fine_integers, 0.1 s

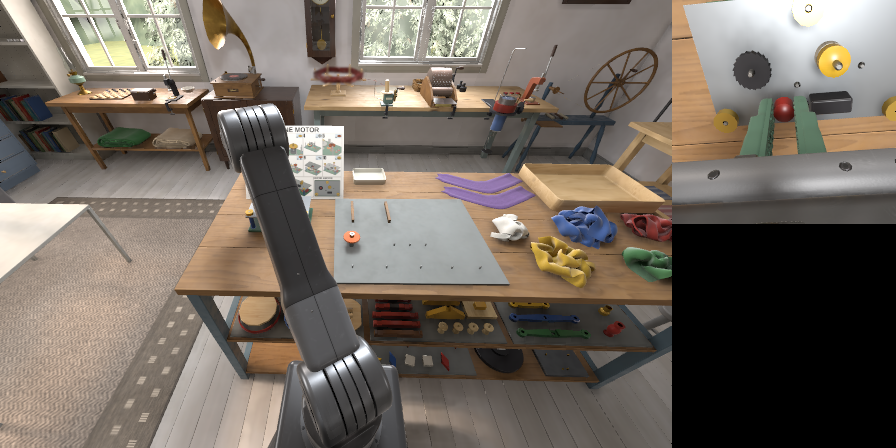R 676 279 134, 0 0 -100, 2 -100 0, 17. Base. Head 3 41. Camera -83 6 679, 75 3 -66, 5 -100 0
67578,27858,13364,31414,352,50,1694,0,0,0,454,7204

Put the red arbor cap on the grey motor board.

64562,23500,13921,31407,354,22,50,4,-5,3,432,7208
